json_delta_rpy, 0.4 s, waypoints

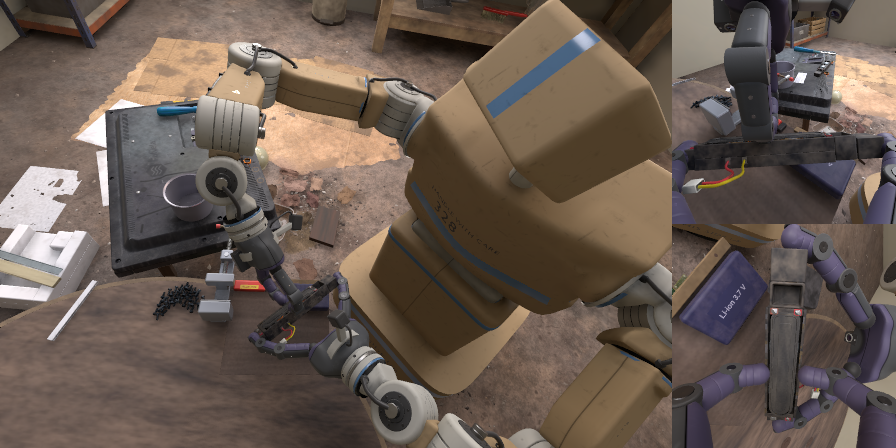R 507 -104 589, -2 67 -74, -3 74 67, 23, tips 0 -20 130, 0 19 130. L 492 -103 584, 1 -91 -41, -100 -1 0, 126, tips 0 88 137, 0 -85 138. Camera 624 52 1121, -45 -37 -82, -76 64 13

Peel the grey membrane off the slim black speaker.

{"right": {"position": {"x": -0.2, "y": 0.7, "z": -1.7}, "rotation": {"roll": -0.1, "pitch": 0.1, "yaw": 0.0}, "grip": 0.11, "thumb": {"thumb_x": 0.0, "thumb_y": 5.0, "thumb_z": 0.0}, "index": {"index_x": 0.0, "index_y": -4.0, "index_z": 1.0}}, "left": {"position": {"x": -0.2, "y": -1.0, "z": 1.9}, "rotation": {"roll": -0.1, "pitch": -0.1, "yaw": -0.1}, "thumb": {"thumb_x": 0.0, "thumb_y": -33.4, "thumb_z": 12.2}, "index": {"index_x": 0.0, "index_y": 56.2, "index_z": 10.5}}}
